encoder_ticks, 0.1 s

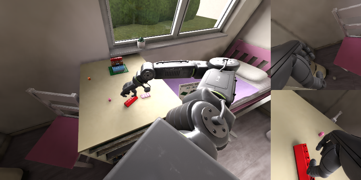R joints 112 94 -122 134 87 -47 -9, 373 -270 860, 0 0 -100, 68 74 0, 15, tips 14 20 91, 14 58 92, 6 37 62, -8 33 56, -18 33 50. L joints -46 101 56 112 78 -66 41, 502 377 987, 0 -1 -100, -100 -10 0, 22, tips 14 -16 90, 13 -63 92, 5 -37 63, -8 -34 55, -18 -33 50. Torso joints 624. Base. Head -45 48. Camera 108 -56 1293, 47 -48 -74, -71 -71 0
3321,3119,664,3577,3038,1510,1951,15,14,20,91,14,58,92,6,37,62,-8,33,56,-18,33,50,1521,3199,2689,3321,2935,1292,2509,22,14,-16,90,13,-63,92,5,-37,63,-8,-34,55,-18,-33,50,624,0,0,2048,1534,2589

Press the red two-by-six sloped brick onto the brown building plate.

3307,3116,653,3574,3022,1530,1951,16,13,19,91,14,59,92,6,37,62,-9,34,55,-18,33,50,1521,3199,2689,3320,2935,1292,2509,22,14,-15,90,13,-63,92,6,-37,62,-8,-34,55,-18,-33,49,624,0,0,2048,1535,2589
